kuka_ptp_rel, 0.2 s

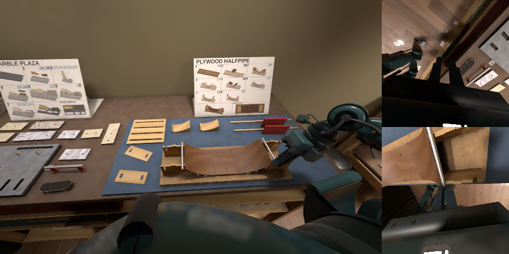R joints 115 112 -121 129 -83 79 28, 266 -365 970, 7 37 -93, -19 -91 -38, 7. L joints 64 101 -67 122 93 -85 -57, 303 444 1013, 0 0 -100, 98 19 0, 18. Torso joints 447. Base. Head -15 45. Camera 108 -22 1377, 68 -19 -71, -26 -96 0

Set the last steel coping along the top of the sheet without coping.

R: PTP_REL {A1 -0.18, A2 -0.02, A3 -0.32, A4 -0.18, A5 -0.19, A6 -0.40, A7 -0.25}
R: GRIP(0.0)
